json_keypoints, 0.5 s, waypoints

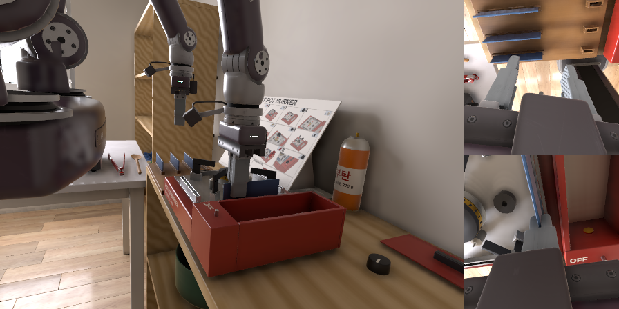R 372 -68 91, 1 0 -100, 0 -100 0, 2. L 350 298 178, 0 -1 -100, -26 -96 1, 55. Base. Camera 158 -492 262, 41 88 -22, 91 -41 7
{"right": {"points": [371.0, -68.3, 211.3, 372.1, -57.6, 91.3, 372.1, -79.4, 91.3]}, "left": {"points": [350.9, 299.6, 297.8, 340.6, 261.9, 178.3, 360.4, 334.5, 177.4]}, "base": [0.0, 0.0, 0.000]}

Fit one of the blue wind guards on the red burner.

{"right": {"points": [371.1, -68.4, 208.0, 372.3, -58.6, 88.0, 372.4, -78.8, 88.1]}, "left": {"points": [351.1, 299.7, 297.7, 340.7, 262.0, 178.2, 360.5, 334.6, 177.3]}, "base": [0.1, 0.0, 0.000]}
